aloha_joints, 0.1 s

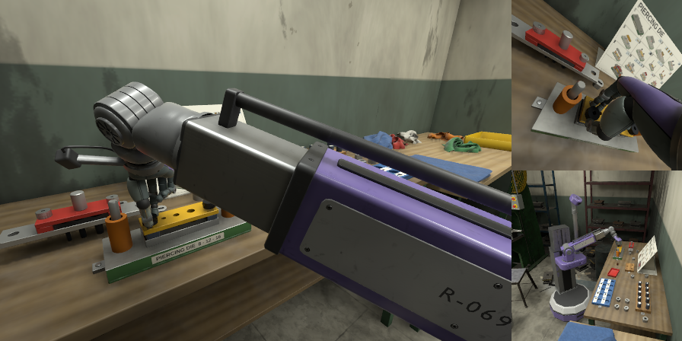R joints -76 108 100 -27 -83 46, 270 603 89, 0 0 -100, 89 46 0, 23, tips 16 27 122, 24 65 123, 7 65 124, -9 31 76, -18 31 68. Torso joints 471. Base. Camera -104 337 323, 93 14 -33, 15 -99 0
[-1.334, 1.887, 0.100, -0.472, -1.440, 0.808, 0.24, 0.016, 0.027, 0.122, 0.024, 0.065, 0.123, 0.007, 0.065, 0.124, -0.009, 0.031, 0.076, -0.018, 0.031, 0.068, 0.471, 0.000, 0.000, 0.000]

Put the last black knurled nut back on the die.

[-1.334, 1.886, 0.100, -0.472, -1.441, 0.808, 0.27, 0.016, 0.026, 0.122, 0.024, 0.067, 0.123, 0.007, 0.066, 0.124, -0.009, 0.031, 0.075, -0.017, 0.032, 0.069, 0.471, 0.000, 0.000, 0.000]
